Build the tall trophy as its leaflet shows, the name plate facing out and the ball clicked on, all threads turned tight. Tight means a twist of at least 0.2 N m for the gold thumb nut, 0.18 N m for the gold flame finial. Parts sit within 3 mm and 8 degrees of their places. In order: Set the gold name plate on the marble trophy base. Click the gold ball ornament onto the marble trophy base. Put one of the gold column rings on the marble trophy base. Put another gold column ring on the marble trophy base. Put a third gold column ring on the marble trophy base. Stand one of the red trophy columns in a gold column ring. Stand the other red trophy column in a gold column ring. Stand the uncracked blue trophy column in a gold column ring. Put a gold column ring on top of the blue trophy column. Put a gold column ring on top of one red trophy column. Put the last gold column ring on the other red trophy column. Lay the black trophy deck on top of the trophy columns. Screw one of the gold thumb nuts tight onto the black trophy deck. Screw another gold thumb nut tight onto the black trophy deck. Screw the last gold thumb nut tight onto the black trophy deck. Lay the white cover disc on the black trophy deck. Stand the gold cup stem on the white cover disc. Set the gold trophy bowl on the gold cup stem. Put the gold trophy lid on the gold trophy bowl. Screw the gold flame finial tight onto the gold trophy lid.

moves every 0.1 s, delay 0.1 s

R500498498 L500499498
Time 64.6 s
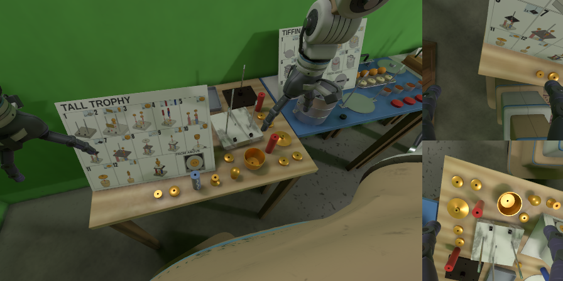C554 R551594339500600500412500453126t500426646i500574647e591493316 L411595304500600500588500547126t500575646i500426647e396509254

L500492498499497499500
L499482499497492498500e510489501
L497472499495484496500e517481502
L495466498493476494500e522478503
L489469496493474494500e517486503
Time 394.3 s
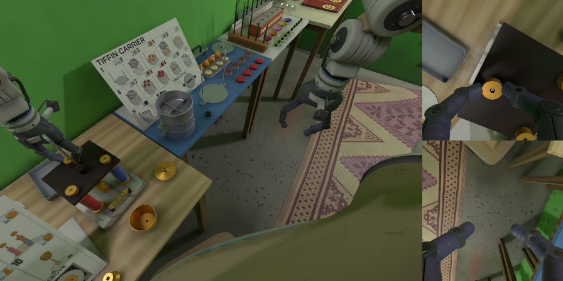C554 R558600334492600502409491540045t500469646i500531647e613524315 L403611316500600500600500493019t500518645i500482646e405519263

L500498499500500500500
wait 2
Lt500492497i500515495
Lt500497499i500505498
Lt500501500i500499500
Lt500503500i500497500
Lt500503500
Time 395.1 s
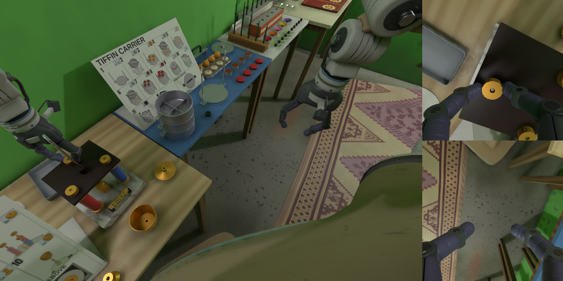C554 R558600334492600502409491540045t500469646i500531647e613524315 L403611317500600500600500493023t500520646i500480647e405519263

hold
L500499497500496500500
L500499497500478500500i500499500
L500499498500459500500
L499499498500449500500
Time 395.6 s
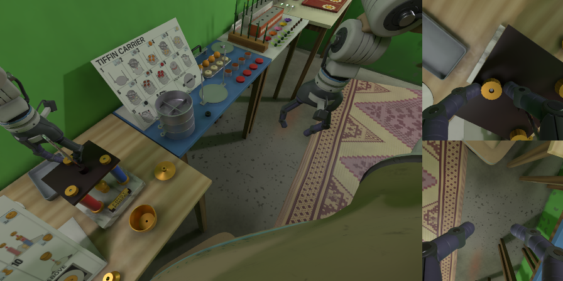C554 R558600334492600502409491540045t500469646i500531647e612524315 L403610317500600500597500523027t500522646i500478647e404521263

L499499497500447500500
L500498497500447500500t500501500
L500498498500447500500
L500499498500448500500i500499500
L500500497500448500500e504505502
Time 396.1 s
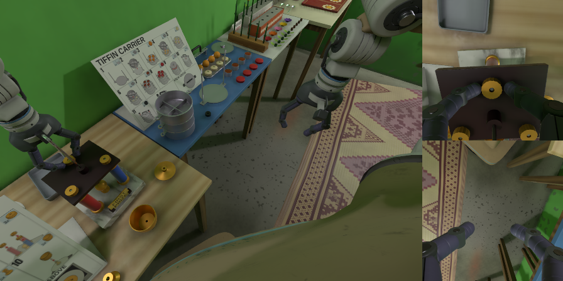C554 R558600334492600502409491540045t500469646i500531647e613524315 L403610317500600500535500594028t500523646i500478647e403526264

L500499497500447500500e503500501
L500498498500446500500e504500502
L500499498500447500500e504503503
L500499498500450500500e503500502
L500501497500468500500
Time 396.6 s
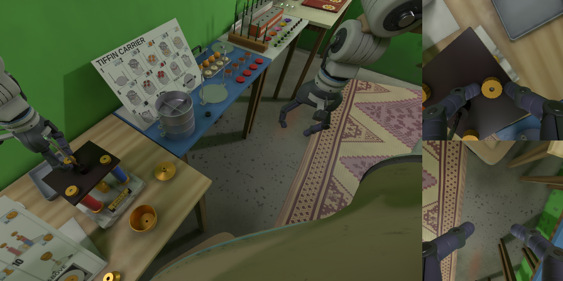C554 R558600334492600502409491540045t500469646i500531647e612524315 L403611317500600500444500583029t500523646i500477647e403526264

hold
hold
hold
Lt500496501i500505500
hold
Lt500496500i500505500
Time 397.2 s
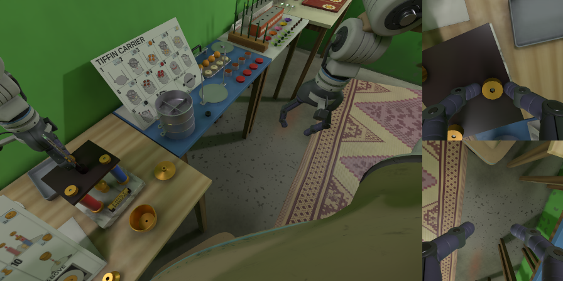C554 R558599334492600502409491540045t500469646i500531647e613524315 L403610316500600500436500577024t500521646i500480647e403525264

Lt500498499i500503499
Lt500493497i500510496
Lt500488495i500517493
L500499498500503500500t500487495i500519492
L500498498500521500500t500487495
L500498498500542500500
L500498498500553500500
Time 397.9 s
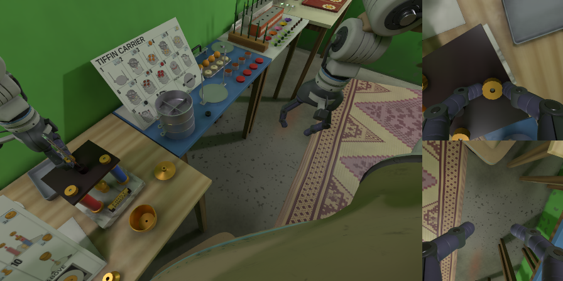C554 R558599334492600502409491540045t500469646i500531647e613524315 L403610316500600500454500589020t500518645i500482646e404525264

L500498498500553499500
L500498498500554499500
L500498498501553500500e502499501
L500498498501553500500e500503501
L500498498501553500500e501502501
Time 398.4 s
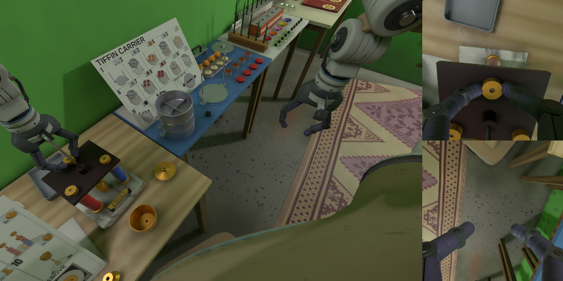C554 R558600334491600502409491540045t500469646i500531647e613524315 L403611316500600500556500583020t500518645i500482646e404522263

L500498498500555500500e501501501
L500498498500554500500
L500498498500553500500
L500498498500550500500
L500498498500531499500
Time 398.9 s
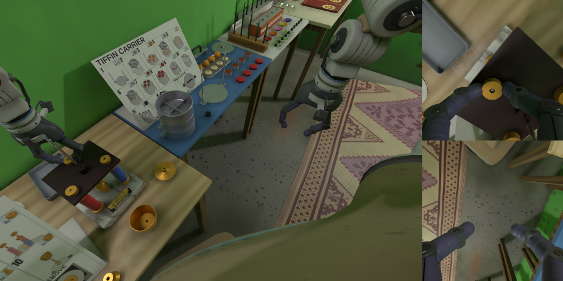C554 R558600334492600502409491540045t500469646i500531647e613524315 L403611316500600500600500500020t500518645i500482646e406519263

L500498498501511499500
L500498498501502500500
hold
L500498498500500500500t500491497i500514495
Lt500497499i500505499
L500497498t500501500i500499500
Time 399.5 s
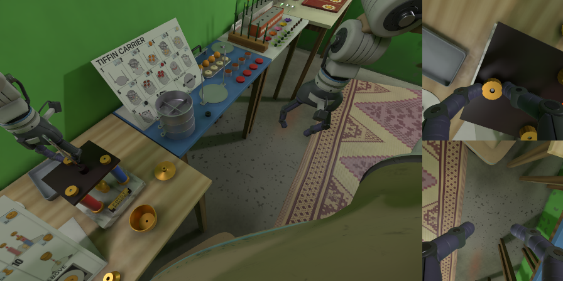C554 R558600334492600502409491540045t500469646i500531647e613524315 L403611316500600500599500489020t500518645i500481646e405518263

Lt500503500i500497500
hold
L500499498
L500499498500496500500
L500499498500478500500t500501500e500511503
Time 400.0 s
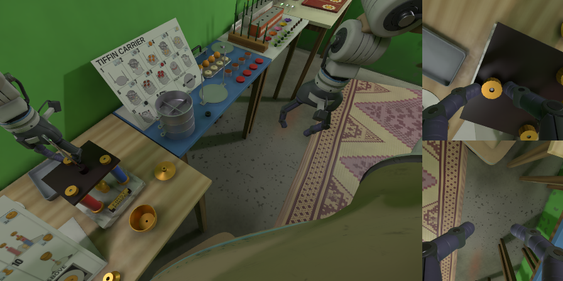C554 R558600334492600502409491540045t500469646i500531647e612524315 L403611316500600500600500492027t500522646i500478646e405518263

L500499498500458500500
L499500498500449500500
L499499498500447500500
L500499498500446500500
L500499497500446500500t500501500i500499500
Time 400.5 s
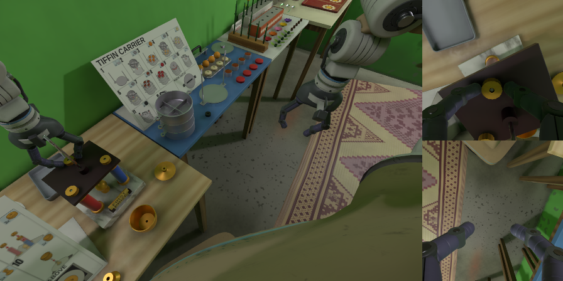C554 R558600334492600502409491540045t500469646i500531647e613524315 L403611317500600500577500564028t500522646i500478646e404523263

L500499497500446500500
L500499497500447500500e503504502
L500499498499446500500e505501504
L500499498500447500500
L500500498500447500500e503503502
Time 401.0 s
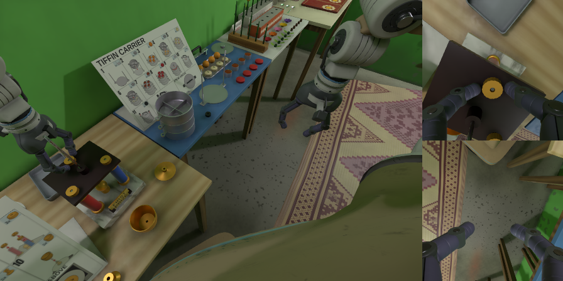C554 R558600334492600502409491540045t500469646i500531647e612524315 L403611317500600500479500598029t500523646i500477646e403526264

L500499497500449500500e503498501
L500499498500469500500
L500499498500488500500
hold
hold
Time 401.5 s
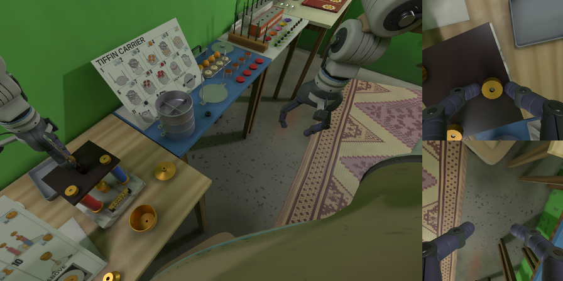C554 R558600334492600502409491540045t500469646i500531647e613524315 L403611317500600500436500576029t500523646i500477646e404526264

Lt500496500i500504500
hold
Lt500496500i500504500
Lt500496500i500504500
Lt500496499i500506498
Lt500492497i500513495
L500499497500503500500t500488495i500519492
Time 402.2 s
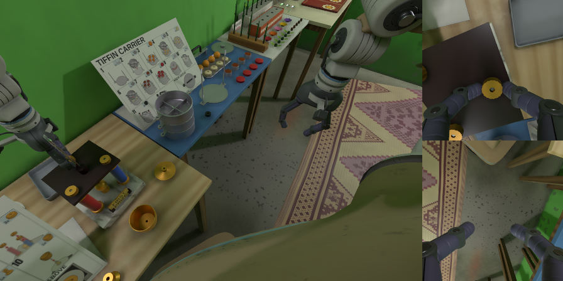C554 R558600334492600502409491540045t500469646i500531647e613524315 L403611317500600500436500577021t500519646i500481646e404526264

L500499497500521500500i500518493
L500499497500541500500t500487495i500518493
L500498498500551500500
L500498498500553500500
L500498498501554499500
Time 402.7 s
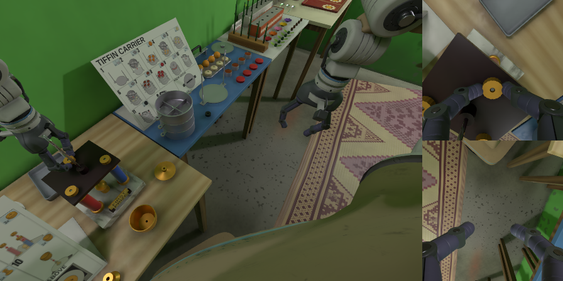C554 R558600334492600502409491540045t500469646i500531647e613524315 L403611316500600499500501600019t500518645i500482646e405522264

L500499498501552499500e501498500
L500498498500552500500e500503501
L500498498500553500500e502504502
L500499498500554500500e502503502
L500498498501554500500e501502501
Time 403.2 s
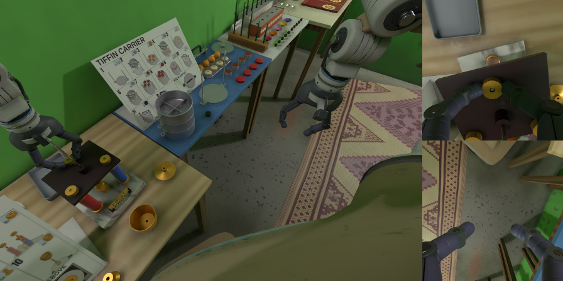C554 R558600334492600502409491540045t500469646i500531647e613524315 L403611316500600500582500557019t500518645i500482646e404522263

L500498498501553500500
L500499498500549500500
L500498499500532500500
hold
hold
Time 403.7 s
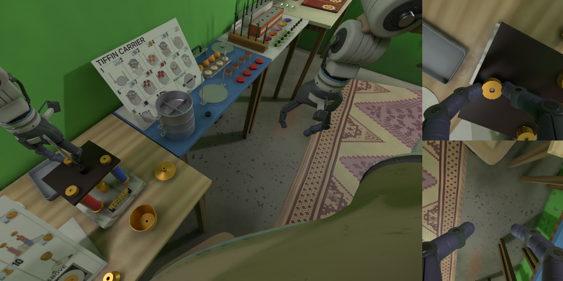C554 R558600334492600502409491540045t500469646i500531647e613524315 L403611316500600500600500493019t500518645i500482646e405520263

hold
Lt500494498i500510497
Lt500499500i500501500
Lt500502500i500498500
L500498498t500503500i500498500
hold
L499499498500500500500
L500499498500489500500
L500499498500469500500
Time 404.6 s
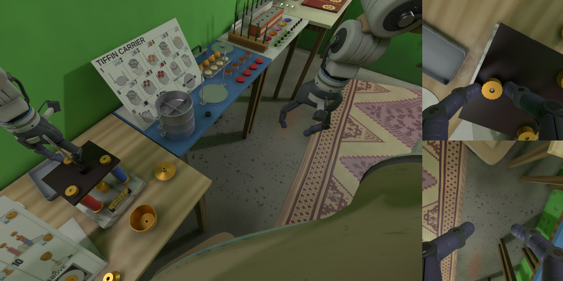C554 R558600334492600502409491540045t500469646i500531647e612524315 L403611316500600500600500499026t500521646i500479646e405520263

L500499498500454500500t500501500i500499500
L499499497500448500500
L500498497500448500500
L500499497500449500500
L500499498500448500500t500501500
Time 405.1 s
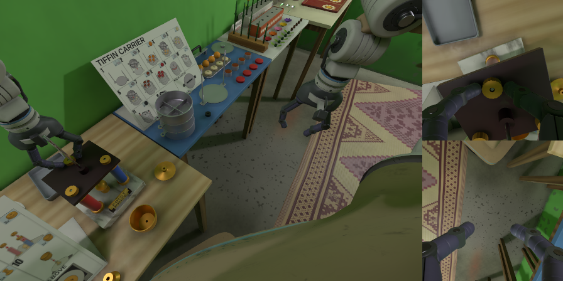C554 R558600334492600502409491540045t500469646i500531647e613524315 L403611316500600500563500578028t500522646i500478646e403525263

L500499498500448500500e503506503
L500499498500449500500e504501502
L500500497500449500500
L500500497500460500500e503504502
L500499498500480500500
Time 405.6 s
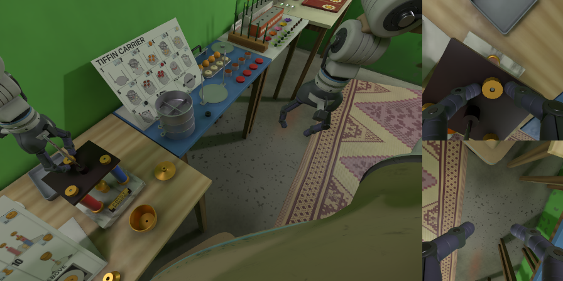C554 R558600334491600502409491540045t500469646i500531647e612524315 L403611316500600500479500598029t500523646i500478646e403527264

hold
hold
hold
Lt500496500i500505500
hold
Lt500496500
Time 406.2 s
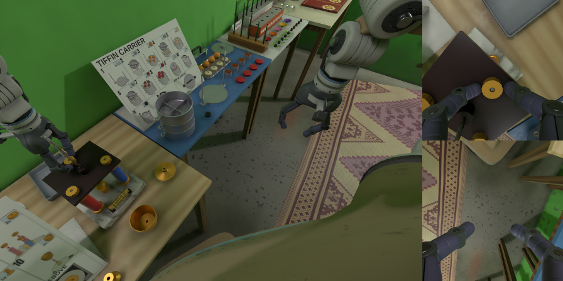C554 R558601334492600502409491540045t500469646i500531647e612524315 L403612316500600500474500597024t500521646i500480647e404527264

Lt500499500i500502499
Lt500495498i500509497
Lt500490496i500516494
Lt500488495i500520492
hold
L500499497500507500500t500488496
L499498497500518500500
L499498498500527500500
L500499498500530500500
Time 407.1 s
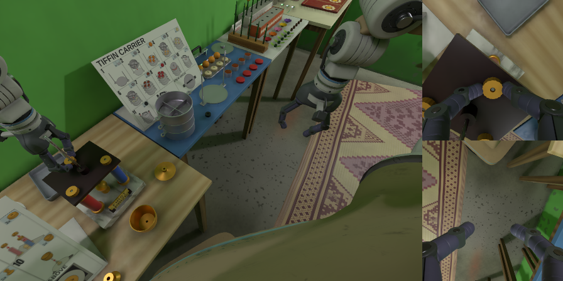C554 R558601334492600502409491540045t500469646i500531647e612524315 L403612316500600500491500600020t500519645i500482646e404526264

L500498498500525500500t500491496i500516494
L500498498501513500500t500495498i500510497
Li500509497
Lt500494498i500511496
Lt500492497i500513495
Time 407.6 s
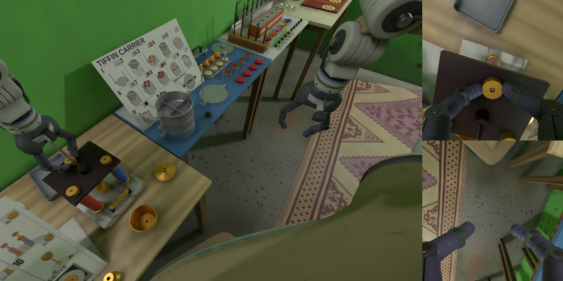C554 R558601334492600502409491540045t500469646i500531647e612524315 L403612316500600500519500598020t500519645i500482646e403525264

Lt500486495i500522491
Lt500478490i500533483
Lt500475488i500537479
hold
L500498498500507500500
L500498498500520500500t500481492i500530486
L500499498500530500500t500486494i500523490
L500499498500534500500t500483493i500527488
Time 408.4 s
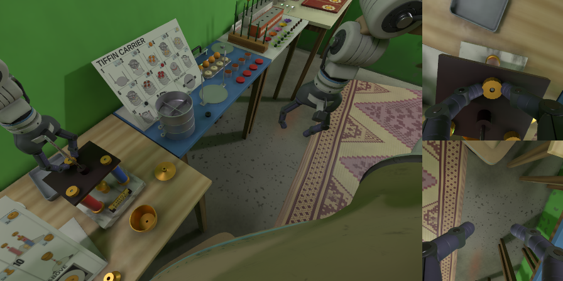C554 R558601334492600502409491540045t500469646i500531647e613524315 L403612316500600500532500595018t500518645i500482646e404524264

L500498498500534500500t500481492i500531485
L500498498500534499500t500478490i500534482e503500501
L500499498500534499500t500476488i500537479
L500498498501533500500e502502501
L500498498501527500500
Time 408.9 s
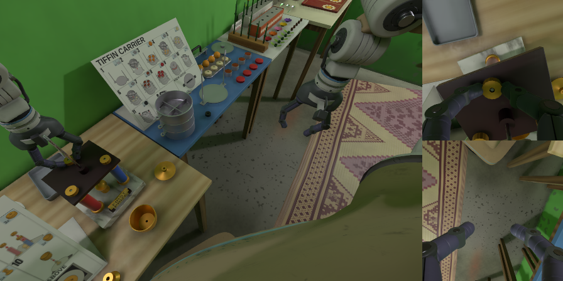C554 R558600334492600502409491540045t500469646i500531647e613524315 L403611316501600499580500559018t500517645i500482646e405521264

hold
L500498498500504500500
hold
hold
L500499498500506500500
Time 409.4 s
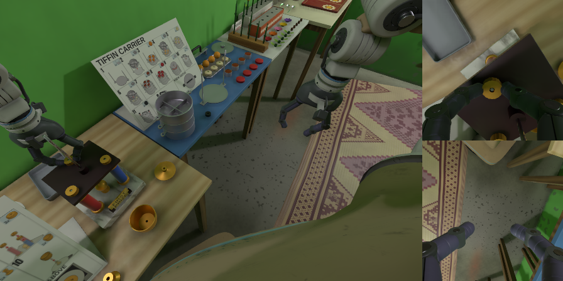C554 R558600334492600502409491540045t500469646i500531647e613524315 L403611316500600500592500539018t500517645i500482646e405521263

L500499498501512500500
L501498498501515500500
L500499498500515500500
L500499498500510499500
hold
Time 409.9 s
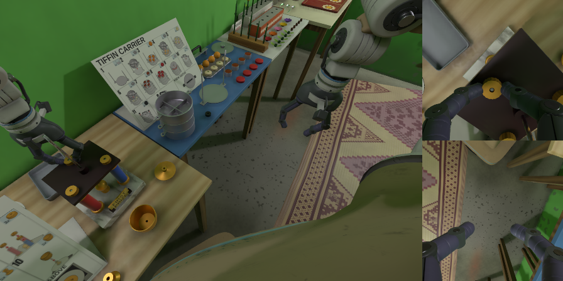C554 R558600334492600502409491540045t500469646i500531647e613524315 L403611316500600500598500520018t500517645i500482646e405520263

hold
L501498498500507500500
L501498498500513500500
L500498499500515500500
L500499500501514500500
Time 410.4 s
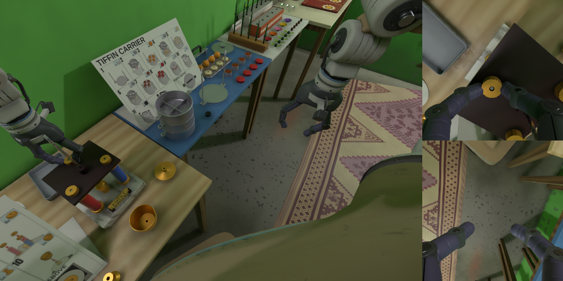C554 R558600334492600502409491540045t500469646i500531647e613524315 L403611316500600499600500508018t500517645i500482646e405519263

L500499501501510500500
hold
hold
L501498501t500482492i500529486
Lt500494498i500511497
Lt500501500i500499500
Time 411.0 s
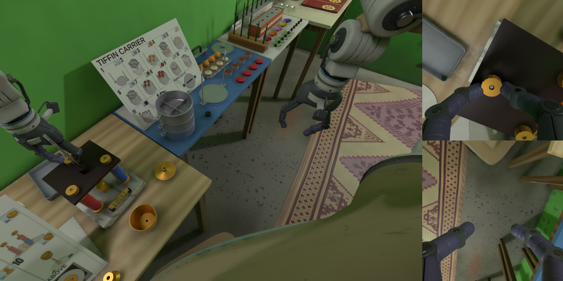C554 R558600335492600502409491540045t500469646i500531647e613524315 L403611316500600499600500498018t500517645i500482646e405519263

Lt500503500i500497500
Lt500505500i500496500
Lt500510500i500493499
Lt500508501i500493500
Li500495500
